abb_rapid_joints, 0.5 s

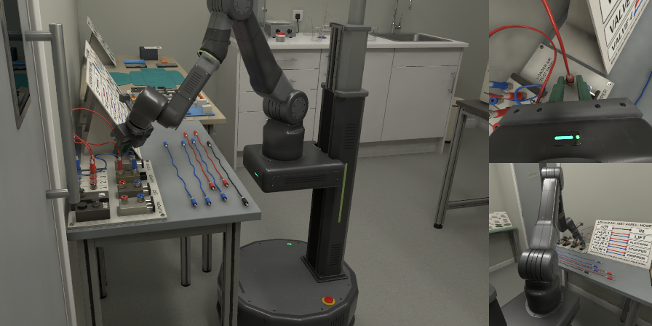R joints -28 45 91 -52 52 119, 617 97 70, 36 -51 -78, -82 -58 0, 23. Torso joints 364. Base. Camera 650 1490 590, -27 -89 -38, -96 28 4
MoveAbsJ [-28.2,44.9,91.4,-52.0,51.8,119.3], vmax, fine, tool0;
g_MoveTo 23.5;
Set_torso [364.4];
Set_base [0.0,0.0,0.0];

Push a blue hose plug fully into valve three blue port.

MoveAbsJ [-32.3,34.2,92.4,-41.2,54.1,103.0], vmax, fine, tool0;
Set_base [0.0,0.1,0.0];
